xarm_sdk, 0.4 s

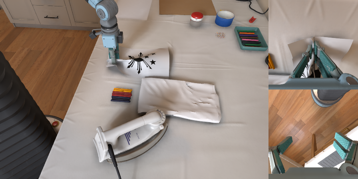R 454 -213 150, 0 0 -100, 0 100 0, 120. L 181 531 18, 0 1 -100, -73 68 0, 5. Camera 765 211 585, -53 38 -76, 61 79 -2
right.set_servo_cartesian([453.9, -212.8, 150.5, 180.0, 0.0, 180.0])
right.set_gripper_position(850)
left.set_servo_cartesian([180.7, 531.2, 18.1, 179.9, 0.3, -132.8])
left.set_gripper_position(38)

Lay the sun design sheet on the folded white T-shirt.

right.set_servo_cartesian([454.2, -211.9, 150.6, 180.0, 0.0, 180.0])
left.set_servo_cartesian([180.4, 532.3, 20.4, 179.4, 0.2, -132.8])
left.set_gripper_position(32)
